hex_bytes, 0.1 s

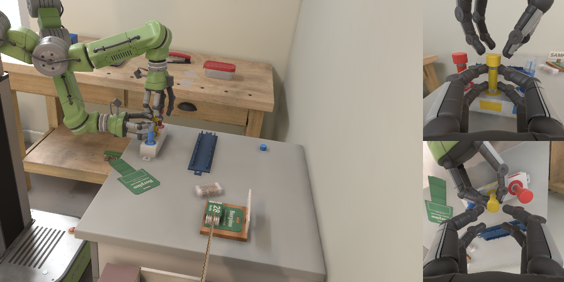R -110 554 1114, 9 99 -5, 44 0 90, 31, tips 19 -23 146, 18 24 147, -18 23 146, -18 -23 146. L -129 611 1121, 100 0 3, 3 0 -100, 11, tips 18 13 145, 18 -15 146, -18 -15 146, -18 13 146. Base. Camera 679, 6 50 87, 99 -11 0

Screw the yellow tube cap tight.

80582D7FE7BC7FE577C08800800800800800800800800800800800800800800800800800800FFF800800800800800800800800800800800800800800800
